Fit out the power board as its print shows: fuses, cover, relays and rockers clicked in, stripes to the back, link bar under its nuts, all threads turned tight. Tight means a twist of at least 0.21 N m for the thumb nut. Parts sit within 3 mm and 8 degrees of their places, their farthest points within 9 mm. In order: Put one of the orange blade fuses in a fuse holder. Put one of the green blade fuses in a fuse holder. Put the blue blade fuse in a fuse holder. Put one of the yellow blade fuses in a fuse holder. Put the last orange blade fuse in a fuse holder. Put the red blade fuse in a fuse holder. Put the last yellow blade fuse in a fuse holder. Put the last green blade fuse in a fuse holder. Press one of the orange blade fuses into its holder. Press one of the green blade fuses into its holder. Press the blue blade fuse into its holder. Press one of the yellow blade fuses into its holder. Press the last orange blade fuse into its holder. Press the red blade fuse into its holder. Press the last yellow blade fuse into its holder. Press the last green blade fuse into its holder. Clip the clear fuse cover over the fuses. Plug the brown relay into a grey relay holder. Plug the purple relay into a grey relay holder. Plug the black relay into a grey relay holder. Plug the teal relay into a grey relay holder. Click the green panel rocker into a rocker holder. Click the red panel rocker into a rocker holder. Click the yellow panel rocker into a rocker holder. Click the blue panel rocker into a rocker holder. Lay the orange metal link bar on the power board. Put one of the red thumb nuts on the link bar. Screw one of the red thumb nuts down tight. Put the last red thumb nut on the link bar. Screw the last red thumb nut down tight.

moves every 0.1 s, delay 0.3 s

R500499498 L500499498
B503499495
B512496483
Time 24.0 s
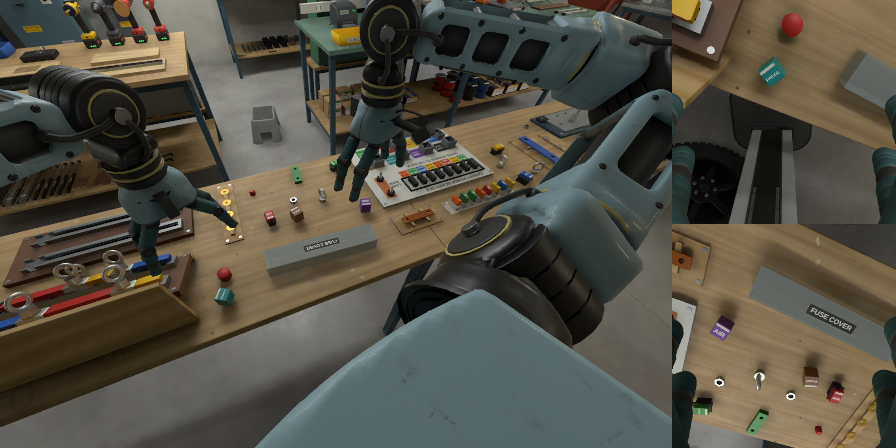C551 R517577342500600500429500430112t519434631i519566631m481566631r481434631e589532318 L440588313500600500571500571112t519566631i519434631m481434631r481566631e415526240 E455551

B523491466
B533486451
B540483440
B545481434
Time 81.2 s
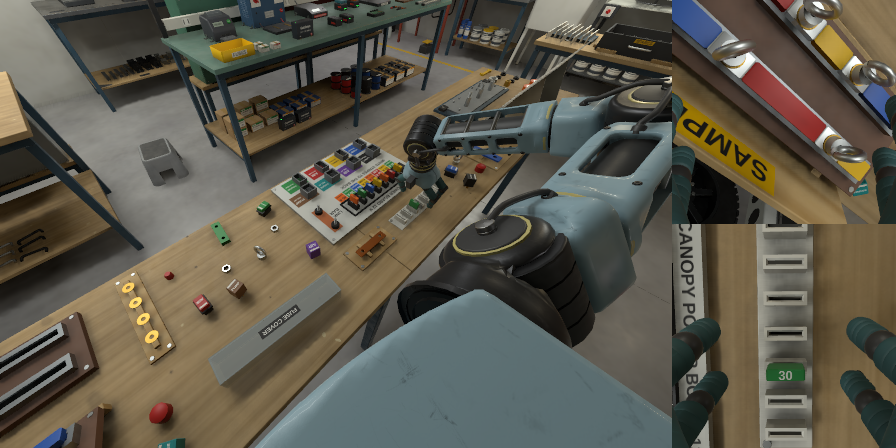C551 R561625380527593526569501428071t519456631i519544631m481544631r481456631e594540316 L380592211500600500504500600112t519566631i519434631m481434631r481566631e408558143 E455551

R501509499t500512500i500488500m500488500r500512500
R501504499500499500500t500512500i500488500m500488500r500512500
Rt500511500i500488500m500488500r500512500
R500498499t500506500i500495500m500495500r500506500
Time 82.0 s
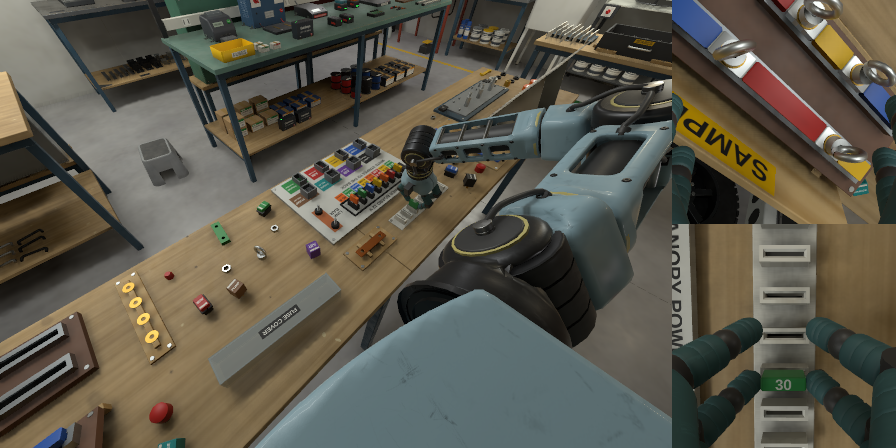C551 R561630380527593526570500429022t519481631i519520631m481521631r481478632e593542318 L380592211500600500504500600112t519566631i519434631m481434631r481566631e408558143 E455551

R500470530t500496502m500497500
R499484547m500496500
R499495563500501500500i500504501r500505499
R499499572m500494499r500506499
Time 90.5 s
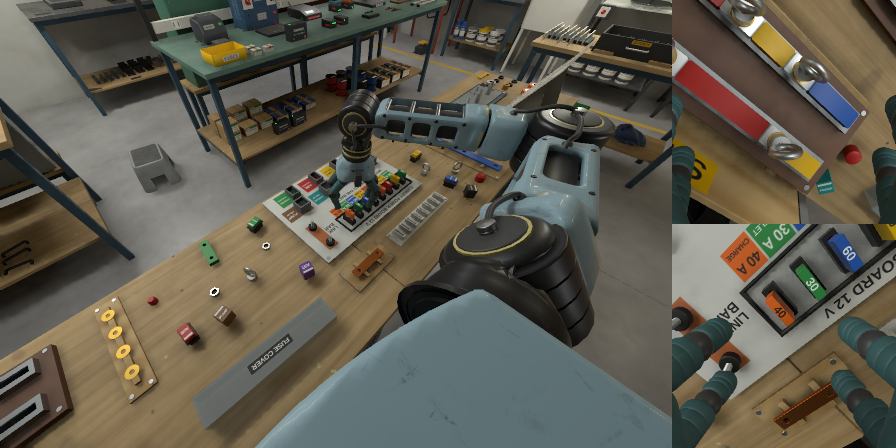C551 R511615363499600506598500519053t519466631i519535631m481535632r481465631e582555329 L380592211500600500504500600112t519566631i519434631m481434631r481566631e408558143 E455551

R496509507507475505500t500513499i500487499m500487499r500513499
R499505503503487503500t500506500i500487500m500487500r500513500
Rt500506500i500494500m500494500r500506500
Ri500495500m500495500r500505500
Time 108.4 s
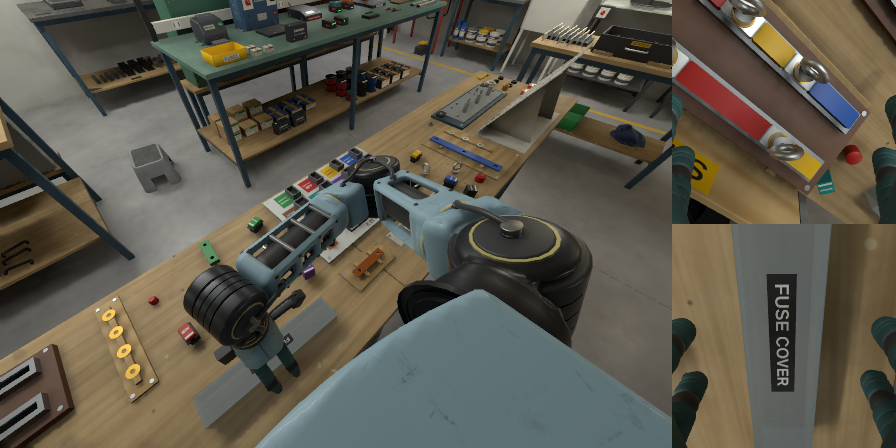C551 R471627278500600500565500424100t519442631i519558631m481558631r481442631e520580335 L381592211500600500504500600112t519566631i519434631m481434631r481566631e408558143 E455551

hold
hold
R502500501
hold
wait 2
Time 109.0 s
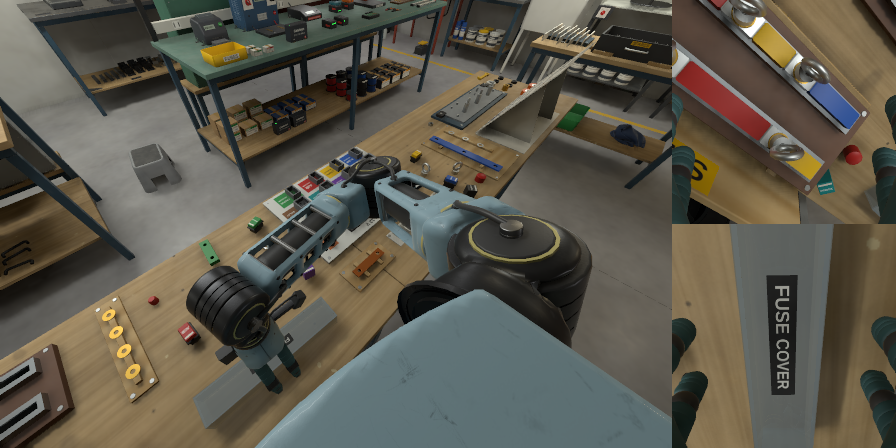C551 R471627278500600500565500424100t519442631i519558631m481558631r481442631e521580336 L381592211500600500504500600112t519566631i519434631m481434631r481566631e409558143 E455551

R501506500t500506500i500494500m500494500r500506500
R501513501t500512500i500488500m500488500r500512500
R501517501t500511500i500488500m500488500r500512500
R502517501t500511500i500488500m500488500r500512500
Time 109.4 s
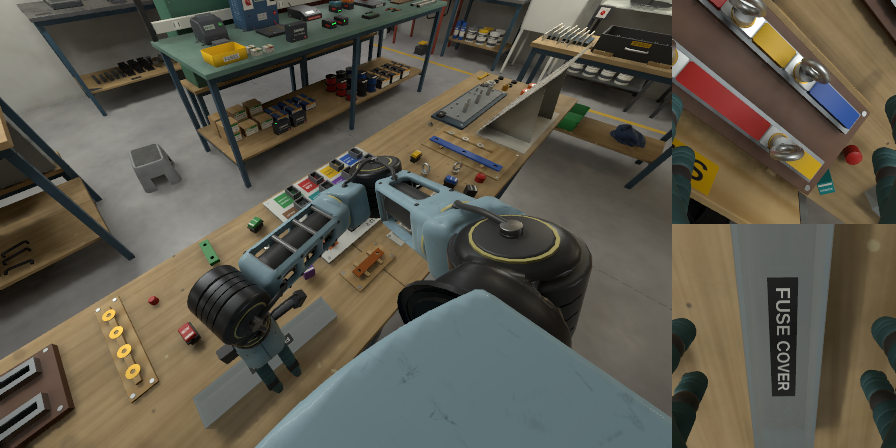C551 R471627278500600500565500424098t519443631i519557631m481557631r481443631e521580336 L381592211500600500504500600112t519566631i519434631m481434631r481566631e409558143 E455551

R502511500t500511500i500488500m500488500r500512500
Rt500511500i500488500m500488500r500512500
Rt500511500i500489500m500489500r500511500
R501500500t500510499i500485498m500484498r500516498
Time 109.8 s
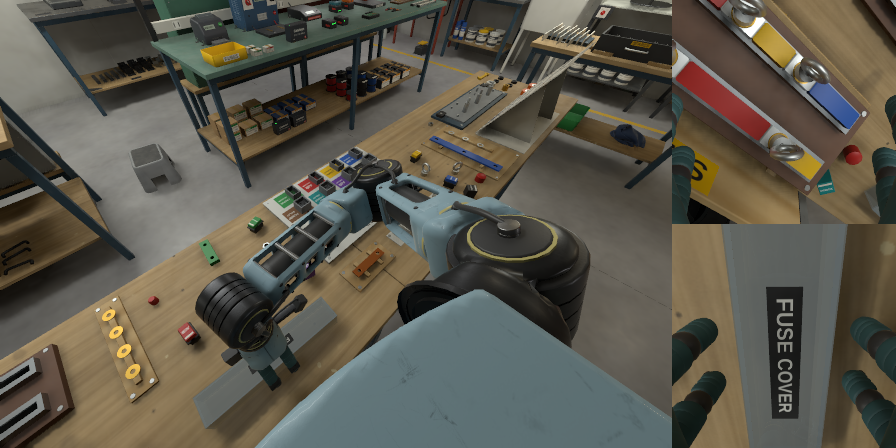C551 R471633279500600500565500424072t519456631i519544631m481544631r481456631e522582335 L381592211500600500504500600112t519566631i519434631m481434631r481566631e409558143 E455551

Rt500504500i500496500m500496500r500504500
R501498500t500510498i500484497m500484497r500515497
R502489500t500521495i500469491m500469491r500530491
R502477500t500524493i500465488m500464488r500535488
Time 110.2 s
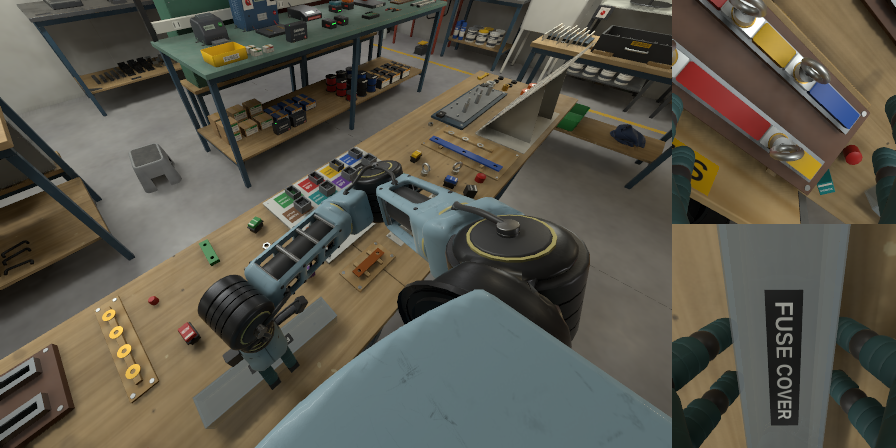C551 R471634279500600500565500424050t519467631i519533631m481533631r481467631e522582335 L381592211500600500504500600112t519566631i519434631m481434631r481566631e409558143 E455551

R502461501t500519495i500470491m500470491r500529491
R503450504t500515497i500476494m500476494r500523494e491473508
R509454513t500512497i500481495m500480495r500519495e504465514
R516464525t500510498i500484496m500483496r500516496
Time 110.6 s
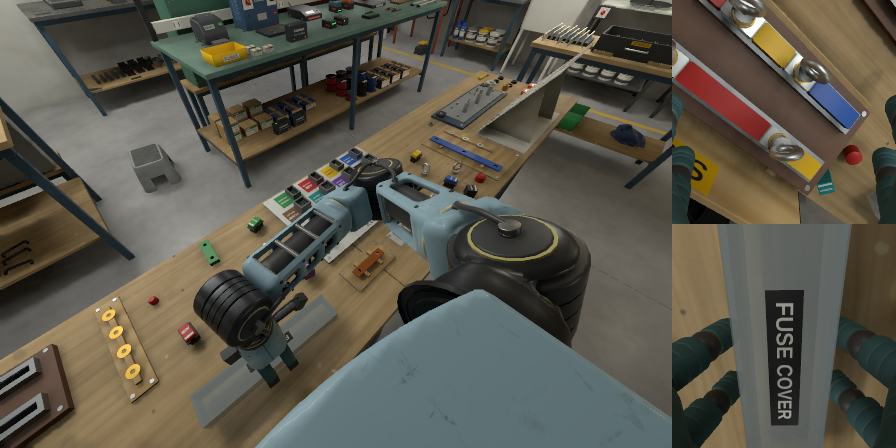C551 R471626279500600500565500424048t519469631i519532631m481532631r481468631e521580336 L381592211500600500504500600112t519566631i519434631m481434631r481566631e409558143 E455551

R525480542500499500500t500509498i500486497m500485497r500514497
R533491555t500508499m500486497r500513498
R538498564t500509499i500485497m500485497r500514497
R540499567501499499500t500510498i500484497m500483496r500516497
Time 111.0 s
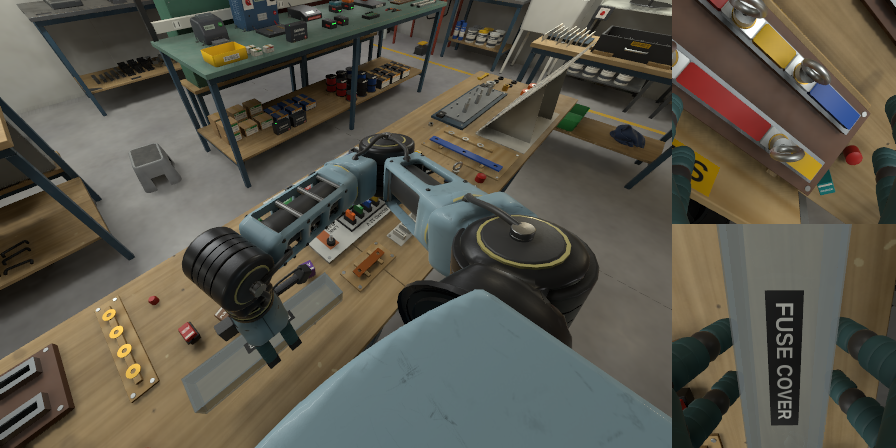C551 R475613284500600500565500424049t519468631i519533631m481533631r481468631e524571340 L381592211500600500504500600112t519566631i519434631m481434631r481566631e409558144 E455551

R540499568
R540500568501498499500t500511498i500483496r500517496
R540500568
R540499568
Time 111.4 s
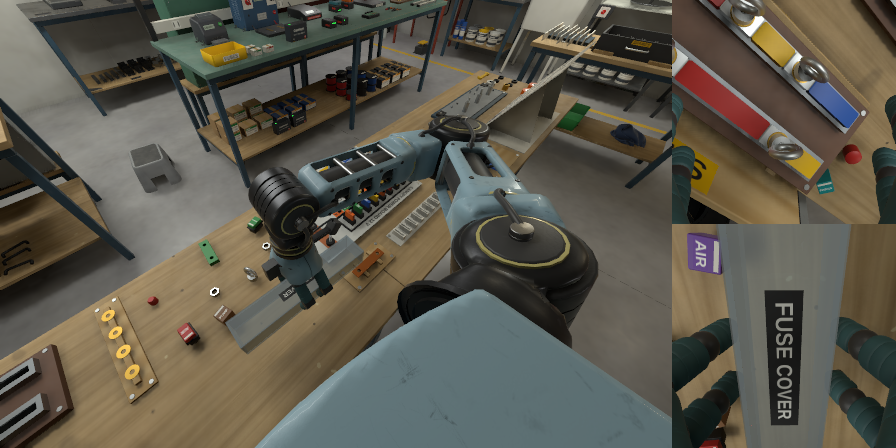C551 R487612306500600500566500425049t519468631i519533631m481532631r481468631e551565342 L381592211500600500504500600112t519566631i519434631m481434631r481566631e408558143 E455551

R540499568501499500500t500510498i500484497r500516497
R540499569
R540500569501499500500
R541500569
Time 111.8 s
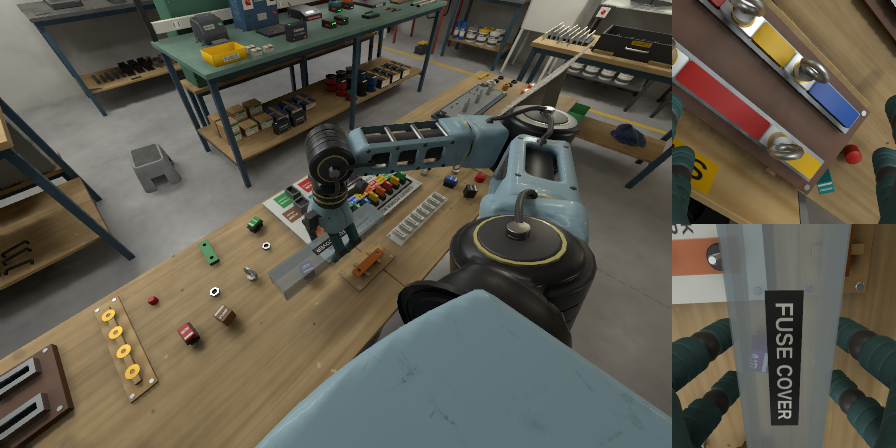C551 R502612334500600499568499426049t519468631i519533631m481532631r481468631e579555332 L380592211500600500504500600112t519566631i519434631m481434631r481566631e408558143 E455551

R541500568501498500500
R541499568
R540499566
R537501563502499499500
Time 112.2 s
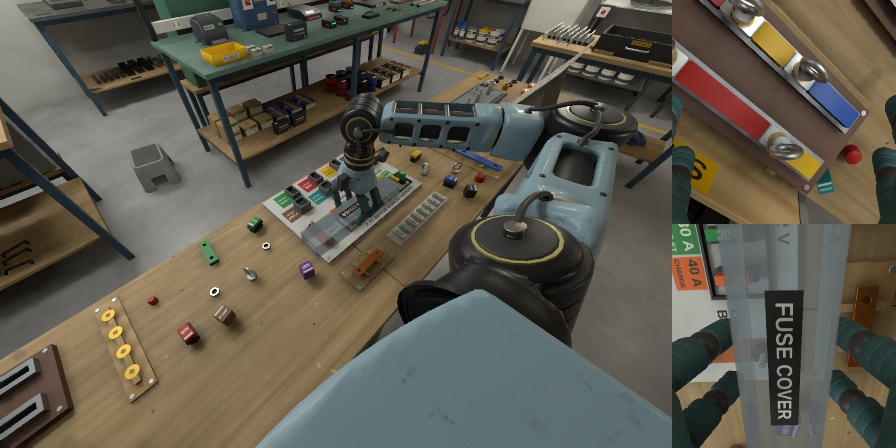C551 R514612355499600499568499427049t519468631i519533631m481532631r481468631e585552328 L380592211500600500504500600112t519566631i519434631m481434631r481566631e408558143 E455551

R531509552
R524519539
R515528522
R508532510
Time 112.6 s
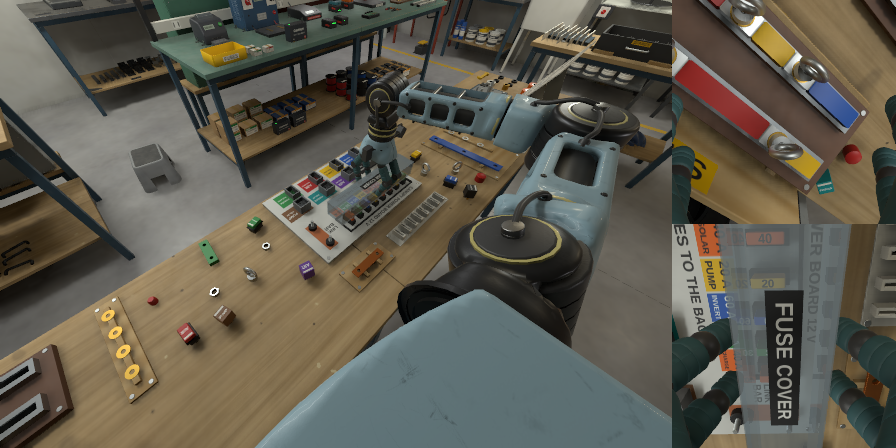C551 R527613378499600499570500428049t519468631i519533631m481532631r481468631e585552327 L380592211500600500504500600112t519566631i519434631m481434631r481566631e408558143 E455551

R503526502
R501515500
hold
R501501499
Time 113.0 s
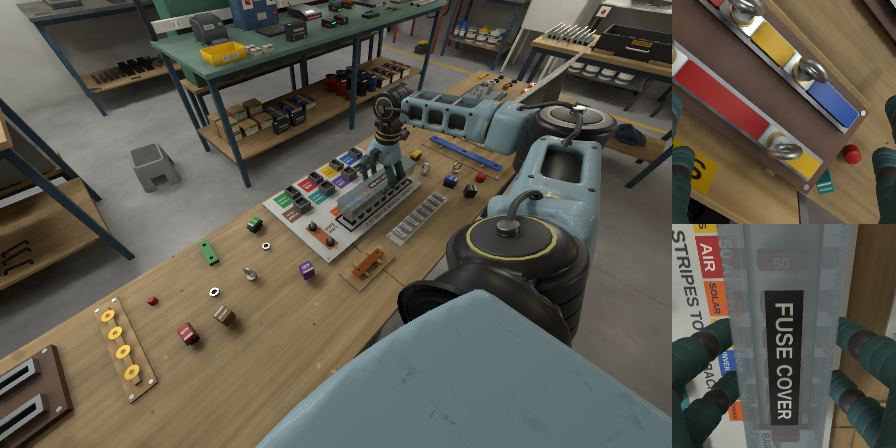C551 R532624386500600500570500429049t519468631i519533631m481532631r481468631e582555330 L380592211500600500504500600112t519566631i519434631m481434631r481566631e408558143 E455551

hold
hold
hold
hold
R500499499
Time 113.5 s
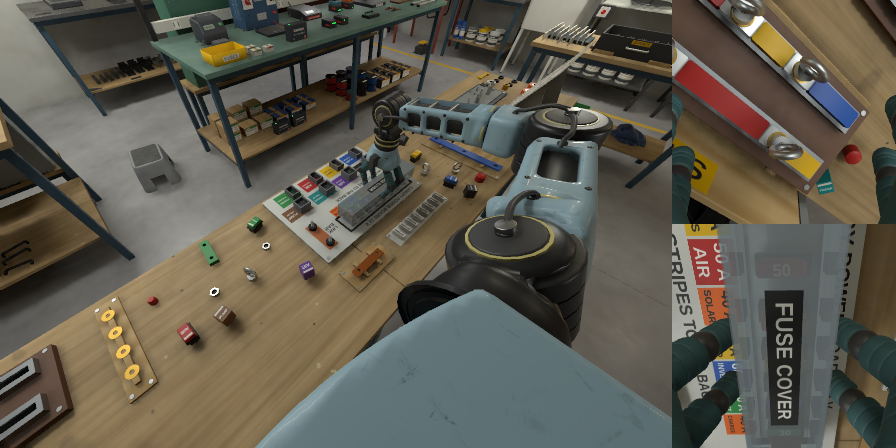C551 R532625386500600500570500429049t519468631i519533631m481532631r481468631e582555330 L380592211500600500504500600112t519566631i519434631m481434631r481566631e408558143 E455551

R499499498
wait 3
R501500499499499501500
R501502499
R501507499499499501500
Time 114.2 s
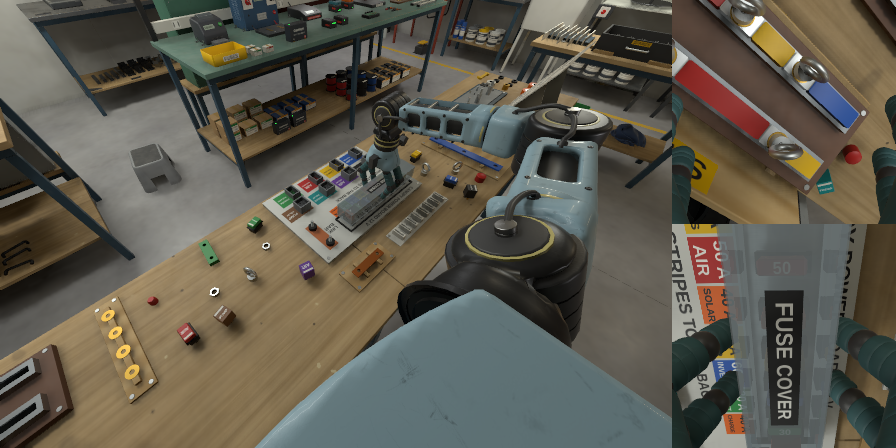C551 R532625386500600500570500429049t519468631i519533631m481532631r481468631e582555330 L380592211500600500504500600112t519566631i519434631m481434631r481566631e408558143 E455551

R500512499
R500515499
R500516499
R501515499
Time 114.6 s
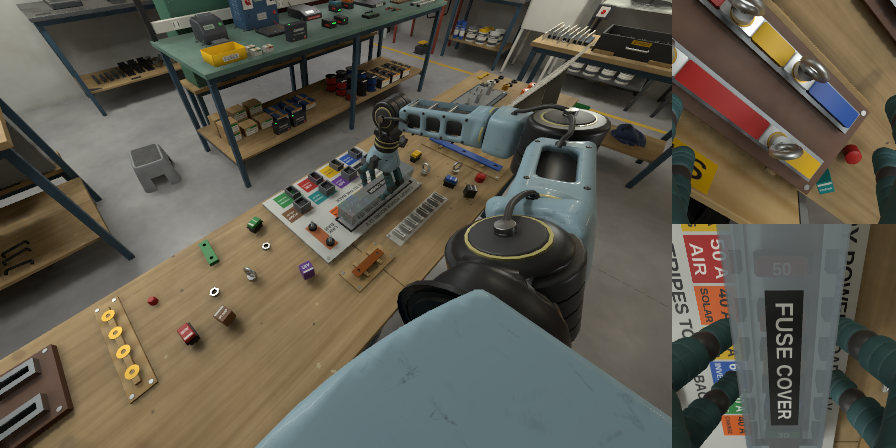C551 R532627386499600499571500429049t519468631i519533631m481532631r481468631e581556330 L380592211500600500504500600112t519566631i519434631m481434631r481566631e408558143 E455551

R501515498
R501515499t500511498i500483496r500517496
Rt500513498i500481496m500481496r500520496
Rt500515497i500479495m500478495r500523495
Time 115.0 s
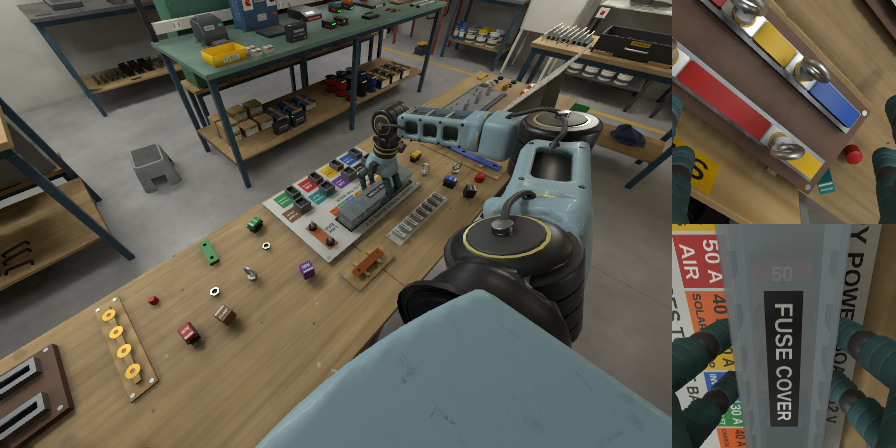C551 R532631387499600500571501429048t519467630i519532631m481532630r481467631e581557332 L380593212500600500504500600112t519566631i519434631m481434631r481566631e408558144 E455551

R501512500t500516497i500477494m500477494r500524494
R501506500
R501500500i500478495m500477495
R501499500
Rt500515497m500478495r500523495
R501500499
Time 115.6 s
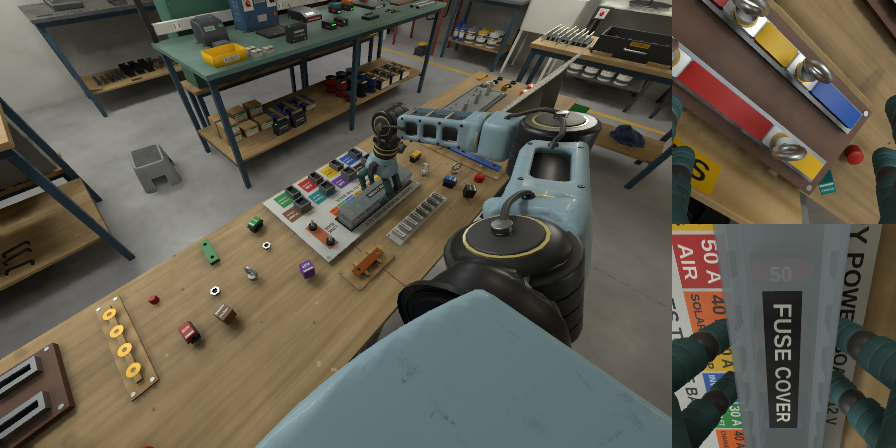C551 R532631387499600500571501429048t519468630i519532630m481532630r481467630e581557332 L380593212500600500504500600112t519566631i519434631m481434631r481566631e408558145 E455551

Rt500513498i500479495m500479495r500520495
hold
Rt500509498i500485497m500485497r500515497
R501499499t500503499i500495499m500495499r500505499
R501496498t500499500i500501500m500501500r500499500
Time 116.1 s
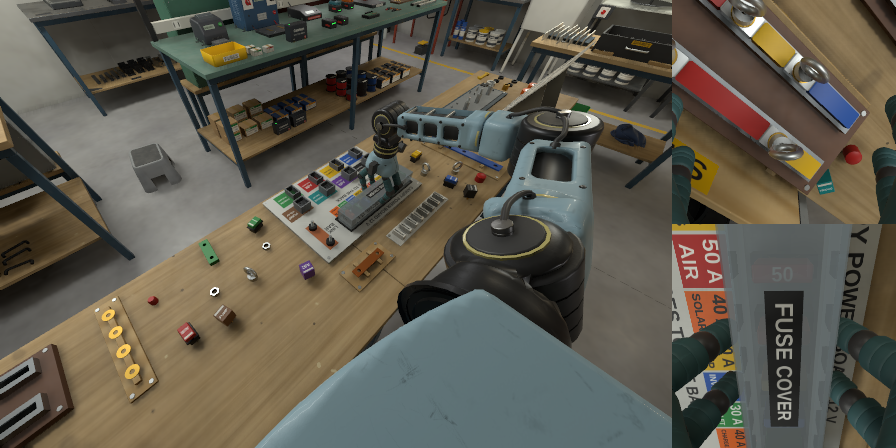C551 R532631386499600499571500429048t519468630i519532630m481532631r481468631e581557330 L380592211500600500504500600112t519566631i519434631m481434631r481566631e408558143 E455551

R501486498t500497500i500503500m500503500r500497500
R500477499t500496500i500505500m500505500r500496500
R500474499t500487500i500514500m500513500r500487500
R500479499t500489500i500511500m500511500r500489500
R500488499t500493500
Rm500503500r500497500
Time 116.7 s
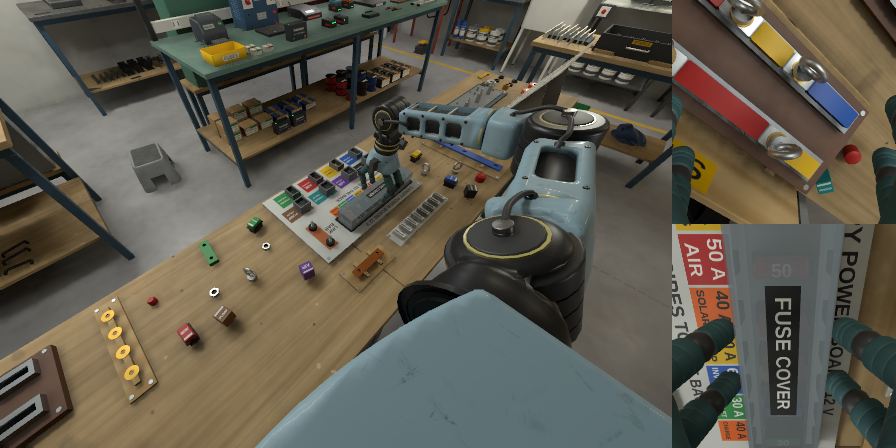C551 R532627386499600499571500429055t519464630i519535630m481535631r481464631e582555329 L380592211500600500504500600112t519566631i519434631m481434631r481566631e408558143 E455551

hold
Rt500500501
Ri500500501
R501497499t500508500i500493500m500493500r500507500
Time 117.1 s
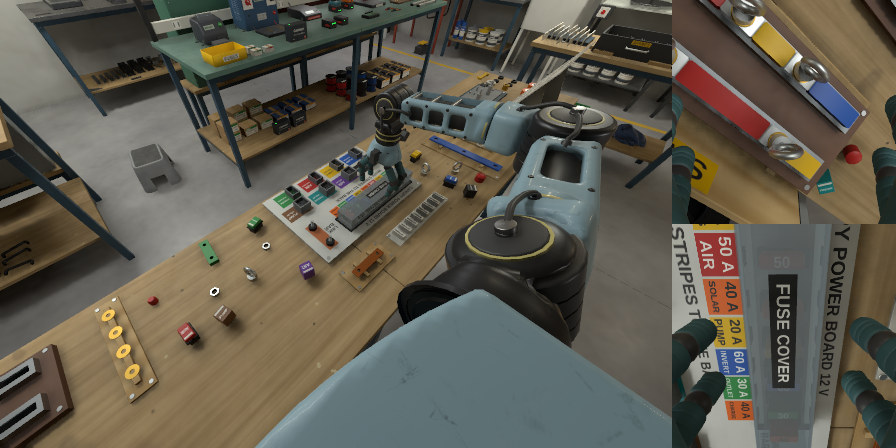C551 R532622386499600499571500429075t519454630i519546631m481545631r481454631e582555329 L380592211500600500504500600112t519566631i519434631m481434631r481566631e408558143 E455551

R501488499t500512500i500487500m500487500r500513500
R499479498500499500500t500512500i500488500m500487500r500513500
R493481492500497500500t500512500i500488500m500488500r500512500
R485489484500495500500t500511500i500488500m500489500r500512500
R472497470500490500500t500510498i500484497m500485497r500515497
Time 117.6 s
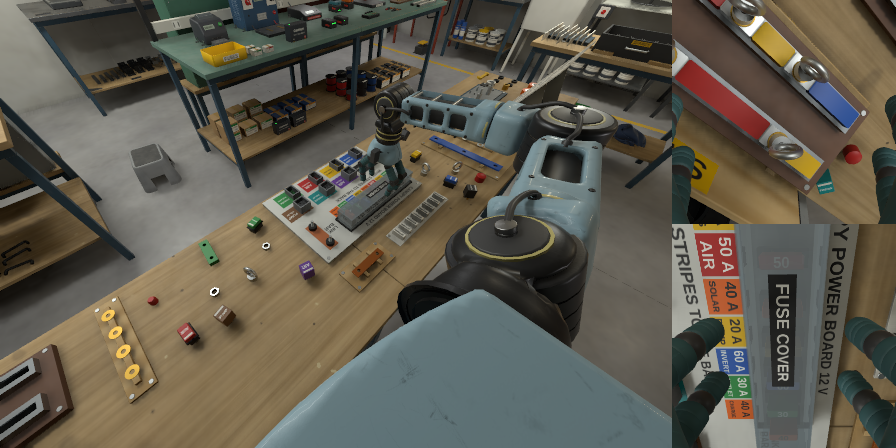C551 R532619386499600499571500429059t519463631i519538631m481538631r481461631e583554329 L380592211500600500504500600112t519566631i519434631m481434631r481566631e408558143 E455551

R459499458500486500500t500504500i500497500m500496500r500504500
R449499448500483500500t500510498i500486497m500486497r500514497
R444499443500481500500t500520493i500472488m500472488r500529488
R442500440499480500500t500498501i500503501m500503501r500497501e478509516
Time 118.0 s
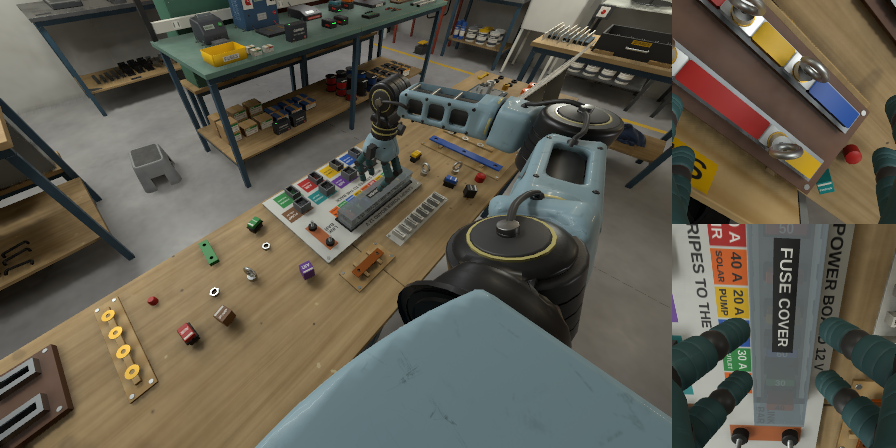C551 R525616379499600499577500436031t519476630i519523630m481523630r481476630e582554329 L380592211500600500504500600112t519566631i519434631m481434631r481566631e408558143 E455551

R441500440499479500500
R441499440499479500500t500487504i500517506
R441499440500479501500r500492502
R441499440500480501500
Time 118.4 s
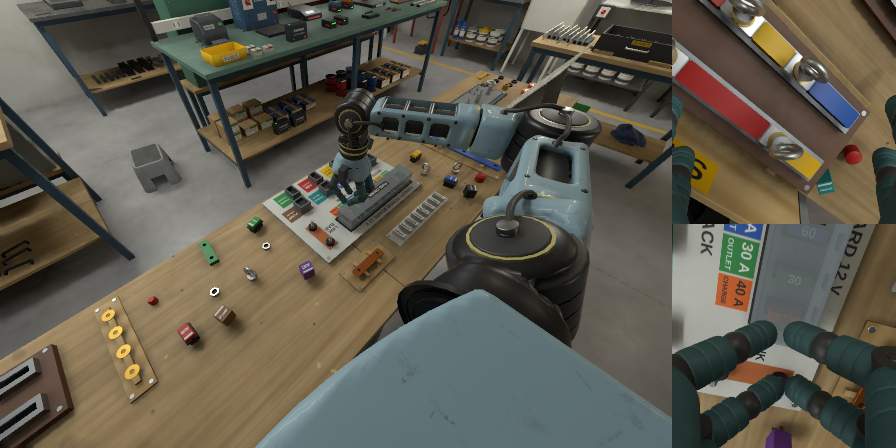C551 R505616359500600499589500455012t519484629i519512627m481512627r481488627e575557334 L380592211500600500504500600112t519566631i519434631m481434631r481566631e408558143 E455551

R442499440500480501500
R442500440499480501500e434515512
R442500440499480501500e430511507
R442500440500480501500e425510500
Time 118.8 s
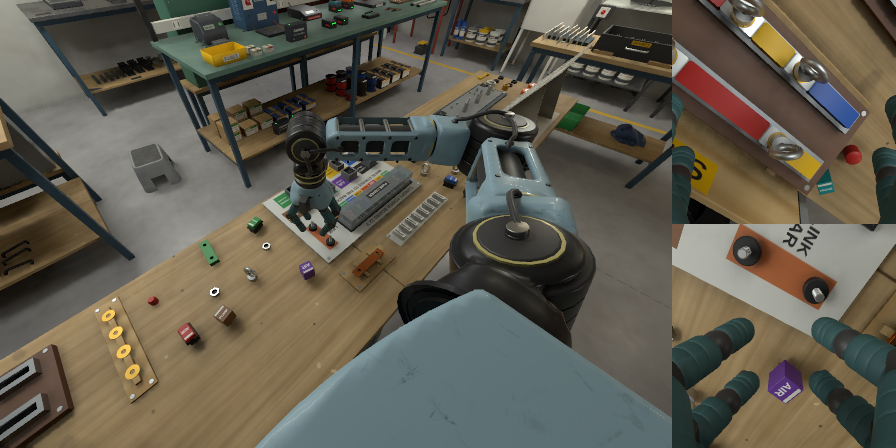C551 R487616341500600500597499476032t519475631i519524631m481524631r481476631e563562340 L381592211500600500504500600112t519566631i519434631m481434631r481566631e408558143 E455551

R443500440500480501500
R445500443500480501500
R449502447500482501500
R460512458500486501500
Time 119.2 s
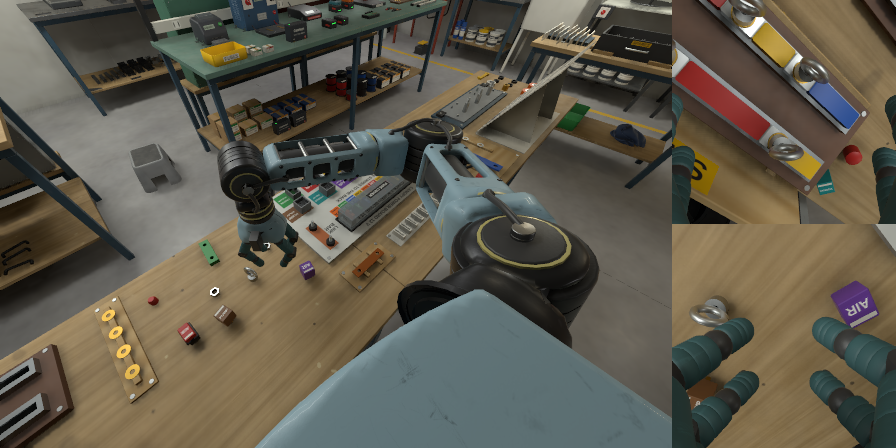C551 R463616317501600500600499504033t519475631i519524631m481524631r481476631e531568342 L381592211500600500504500600112t519566631i519434631m481434631r481566631e408558143 E455551

R472522470500490501500
R486528484499494501500
R495526495
R500518500
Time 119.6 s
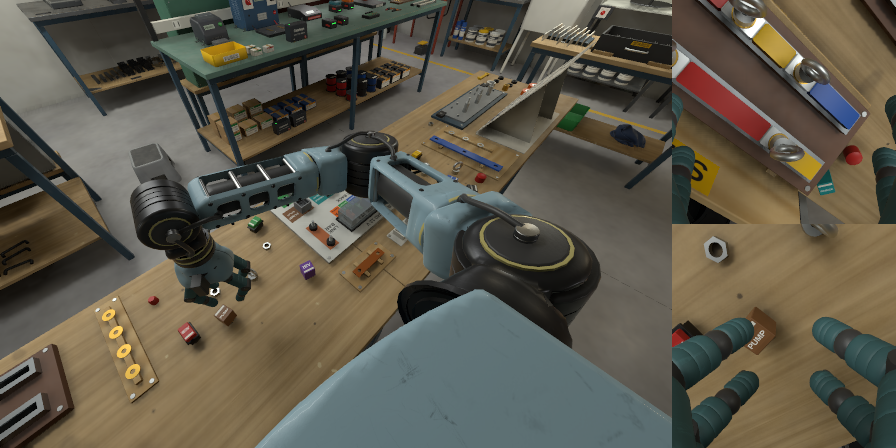C551 R446618300501600500597499525033t519475631i519524631m481524631r481476631e511570335 L381592211500600500504500600112t519566631i519434631m481434631r481566631e409558144 E455551

hold
hold
hold
hold
